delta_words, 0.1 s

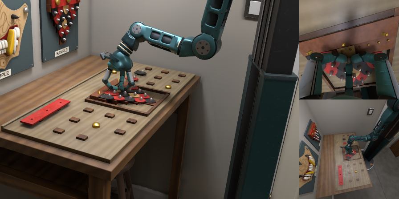R -79 564 1390, 0 100 -1, 92 0 39, 13, tips 0 -16 135, 13 7 135, -13 7 135. Base. Camera 601, 3 39 92, 100 -7 0

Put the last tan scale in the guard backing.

R up 9 away 1 open 3t500499500i502501500m499500500 B500500500
